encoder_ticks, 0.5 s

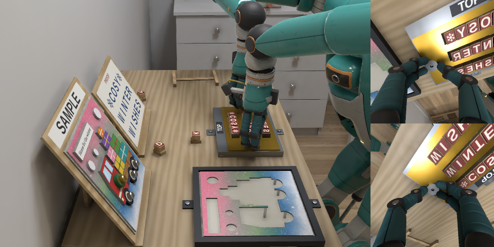R joints 116 47 -79 115 96 -85 61, 402 -26 888, 0 0 -100, 84 54 0, 15, tips 0 -17 145, 12 15 145, -12 15 146. L joints 131 69 -105 119 -76 68 -56, 439 160 887, 0 -1 -100, -61 -79 1, 17, tips 0 18 145, 12 -15 146, -12 -16 146. Torso joints 398. Base. Camera 759 965 1408, -17 -86 -49, -98 20 -1
3366,2583,1154,3362,3140,1082,2742,15,0,-17,145,12,15,145,-12,15,146,3540,2838,854,3407,1180,2826,1408,17,0,18,145,12,-15,146,-12,-16,146,398,0,0,2048

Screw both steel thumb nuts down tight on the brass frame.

3389,2583,1126,3358,3150,1105,3493,1,0,-8,142,12,9,144,-12,9,144,3495,2849,909,3411,1161,2858,668,2,0,7,141,12,-9,144,-12,-10,144,399,0,0,2048
